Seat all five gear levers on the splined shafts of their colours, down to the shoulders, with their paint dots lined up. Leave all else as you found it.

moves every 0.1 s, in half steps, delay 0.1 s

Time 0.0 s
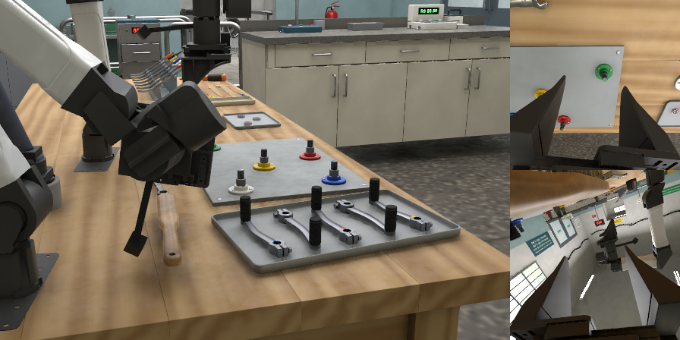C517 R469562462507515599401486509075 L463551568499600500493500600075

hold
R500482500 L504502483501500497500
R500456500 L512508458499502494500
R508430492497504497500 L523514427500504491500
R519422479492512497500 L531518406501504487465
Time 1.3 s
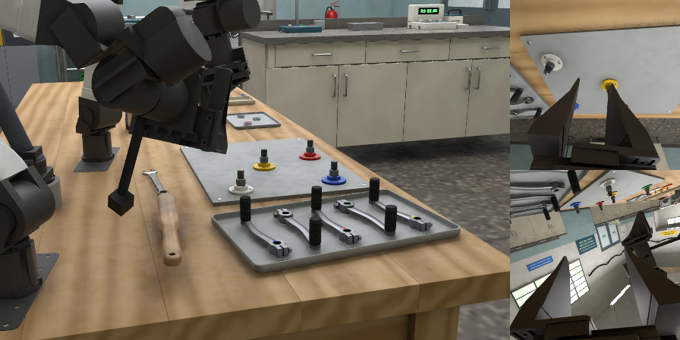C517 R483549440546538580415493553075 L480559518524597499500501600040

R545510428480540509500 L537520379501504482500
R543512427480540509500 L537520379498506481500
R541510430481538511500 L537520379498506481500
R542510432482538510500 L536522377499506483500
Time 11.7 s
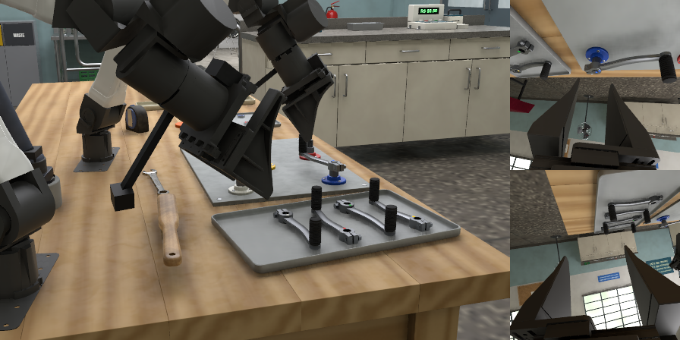C517 R498553414569561538452500587075 L524564508556583492511502599040

L499510376499508492500
L500510380499508494500
L500510393498508494500
L499512411498506494500
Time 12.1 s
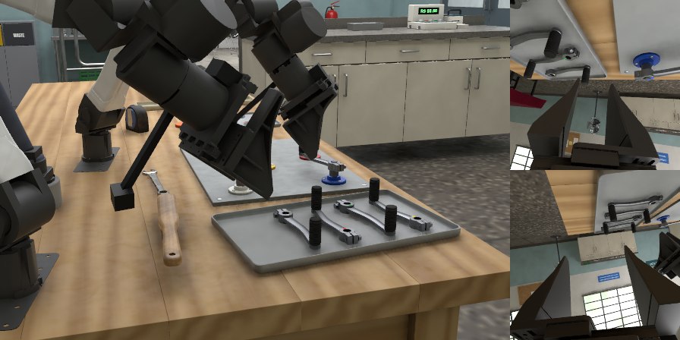C517 R498553414569561538451500587075 L525566486560579488516503599040

L496514436498504496500
L500516454
L500514476500502500500
hold
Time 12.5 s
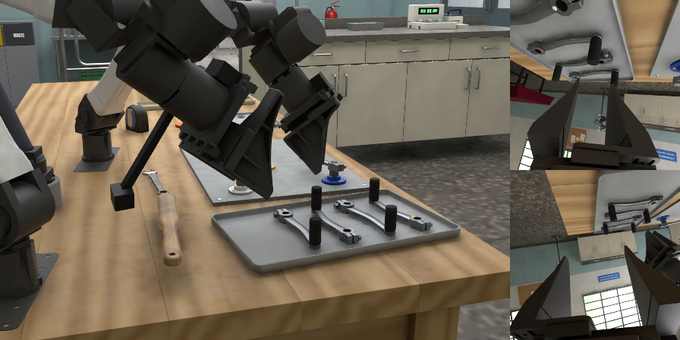C517 R498553414569561538451500587075 L525567475561578485519504598040

hold
L497514497
L497524499
L496534500503500501500
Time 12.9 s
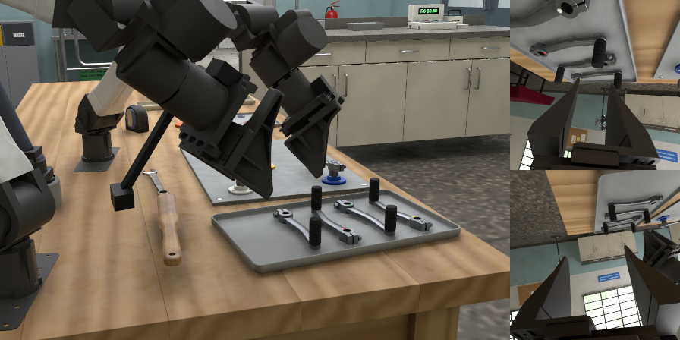C517 R498553414569561538451500587075 L525569474562577485519504598040

L494534501
L497530499503502501500
L497530499
L498526494
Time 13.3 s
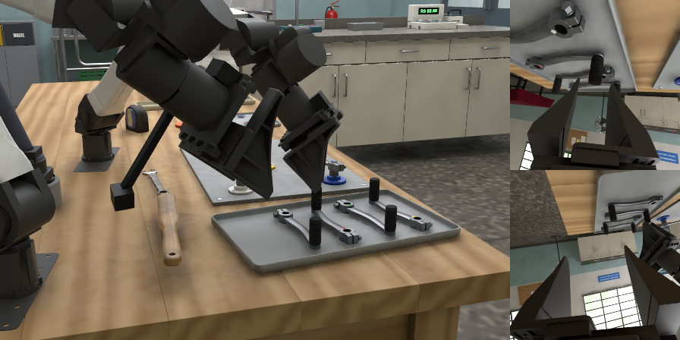C517 R498553414569561538451500587075 L524575474561578486519503598040

L497526499
L497526499
L497528499
L497524499
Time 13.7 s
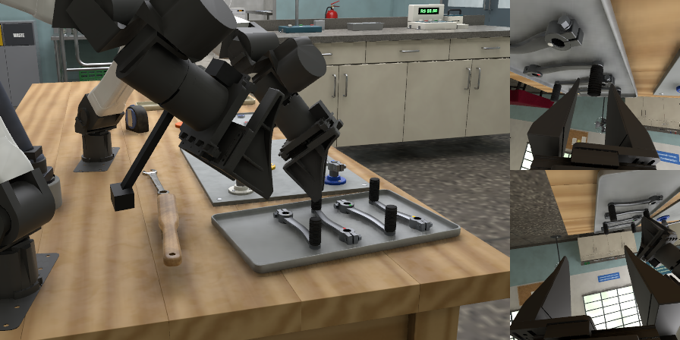C517 R498553414569561538452500587075 L524579474561578486519503598040

L497520499
hold
hold
hold
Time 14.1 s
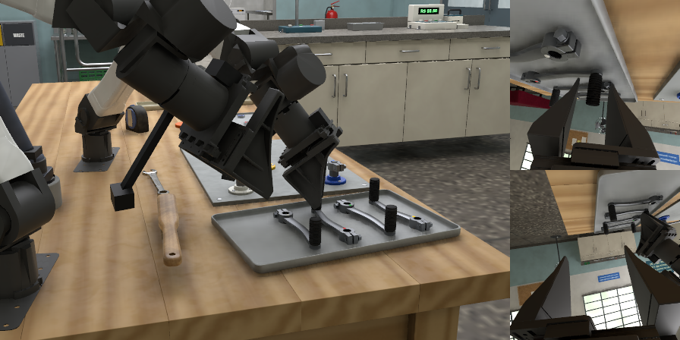C517 R498553414569561538451500587075 L524581474561578486519503598040

L497508499500500500460
hold
L498508501
hold
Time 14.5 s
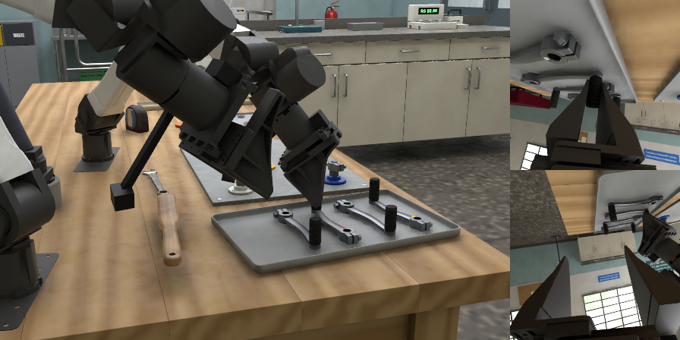C517 R498553414569561538452500587075 L524581474561578486519503598016

L497498497
L500462496497500497500
L504418494493500494500
L506386504492498492500
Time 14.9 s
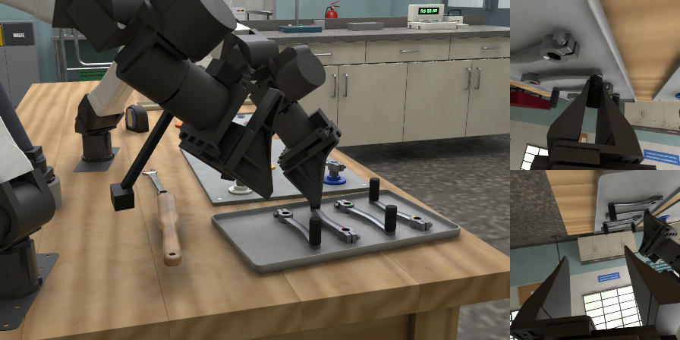C517 R498553414569561538451500587075 L524579475560579487519502598016

L506364519
L505366548491494489500
L505380572491490489500
L504406590492488491500
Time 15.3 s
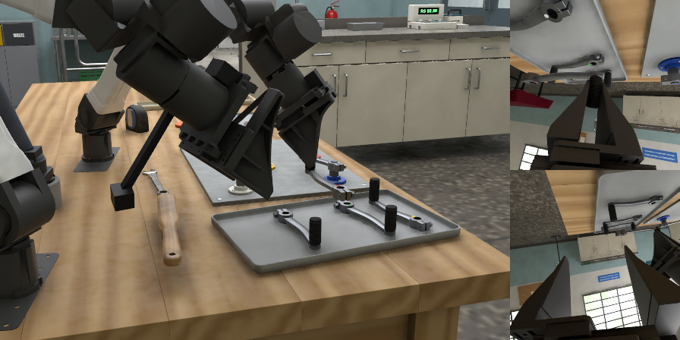C517 R498553414569561538452500587075 L523561484561578488516502599016

L501430602492488492500
L496454611495488493500
L493468610496488495500
L495474609495488493500
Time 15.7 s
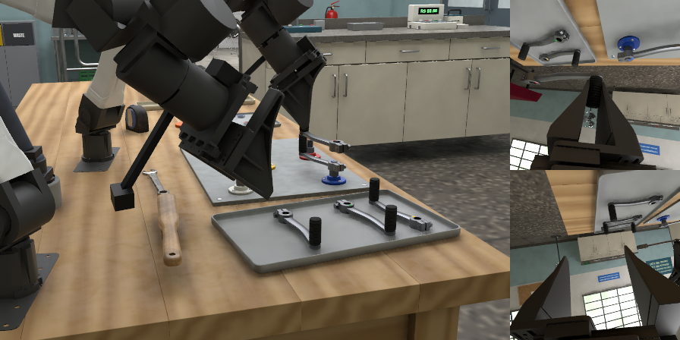C517 R498553414569561538451500587075 L521554505562578493508502600016

L499472607494488492500
L499472609496488491500
L498474612496488491500
L498478612496488491500
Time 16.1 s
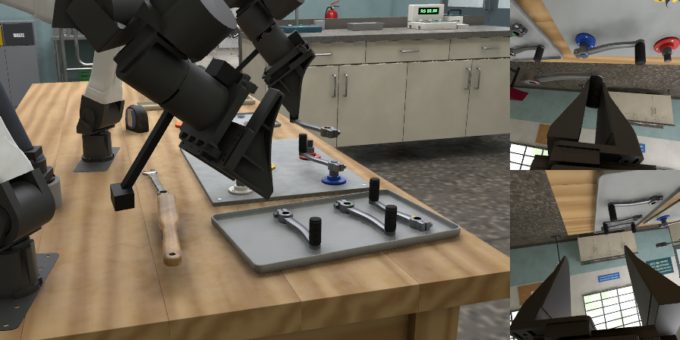C517 R498553414569561538452500587075 L519553527562578498501502600016

L498480612496488491500
L499482614496488491500
L497486615496488491500
L497492613496488491500
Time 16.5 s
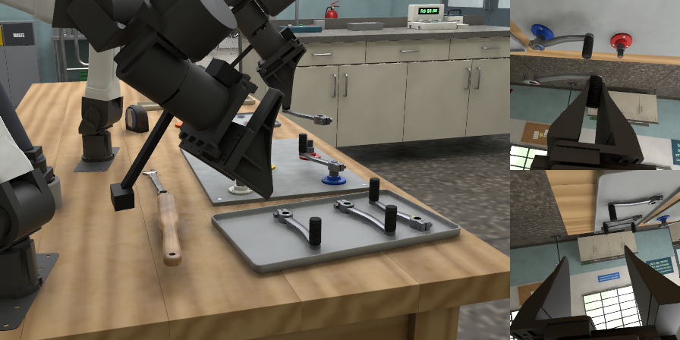C517 R498553414569561538452500587075 L516554549562578503493502600016

L498496612499488492500
L501504608499488492500
L503512601499490492500
L502524584499492492500
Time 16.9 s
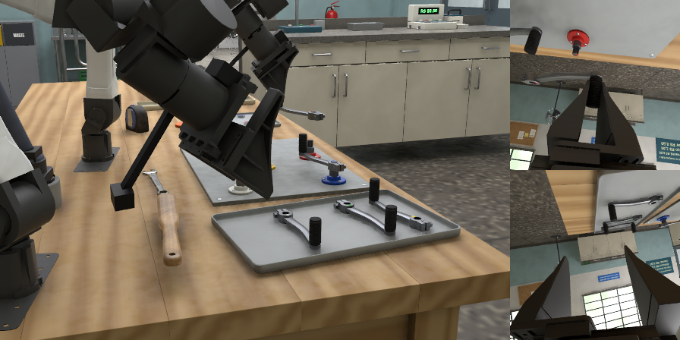C517 R498553414569561538451500587075 L514558570561579508485501599016

L506532563499494492500
L509530535
L513524516499498492500
L515512504
